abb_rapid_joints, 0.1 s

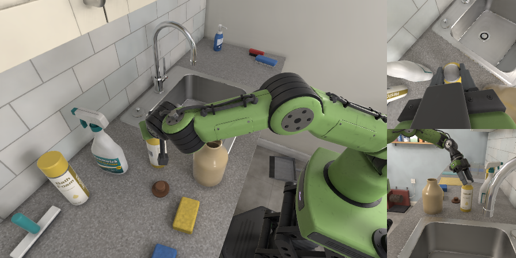R joints -27 61 4 58 50 33 31, 606 111 172, 48 -41 -77, -66 -75 -1, 40. Torso joints 336. Camera 319 470 656, 27 -63 -73, -90 -43 4
MoveAbsJ [-27.2,61.0,4.1,57.7,49.8,32.7,31.3], vmax, fine, tool0;
g_MoveTo 39.9;
Set_torso [335.7];

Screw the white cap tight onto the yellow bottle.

MoveAbsJ [-30.1,69.3,-3.1,43.2,52.8,45.3,33.1], vmax, fine, tool0;
g_MoveTo 29.9;
